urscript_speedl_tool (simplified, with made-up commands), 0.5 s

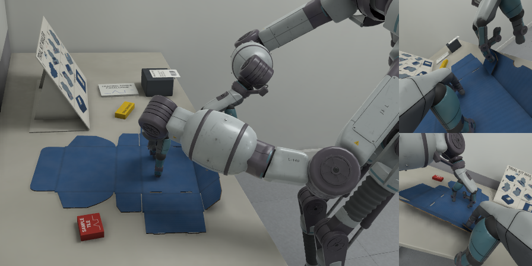R 124 711 1179, 3 98 -20, -99 0 -13, 51, tips 21 9 153, 22 107 154, 8 54 93. L -51 750 1090, -1 100 0, 17 1 -99, 46, tips 20 -12 152, 21 -102 154, 8 -54 92. Base. Camera 772, 5 50 86, 99 -10 0

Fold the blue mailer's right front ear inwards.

right: speedl(in_tool([-0.098, 0.088, -0.052, -0.10, -0.01, 0.37]), a=5)
right: rq_move(146)
right: set_thumb([0.000, 0.000, 0.000])
right: set_index([0.000, 0.000, 0.000])
right: set_middle([0.000, 0.000, 0.000])
left: speedl(in_tool([0.000, 0.000, 0.000, 0.00, 0.00, 0.00]), a=5)
left: rq_move(154)
left: set_thumb([0.000, 0.000, 0.000])
left: set_index([0.000, 0.000, 0.000])
left: set_middle([0.000, 0.000, 0.000])
set_base([0.000, 0.000, 0.000])
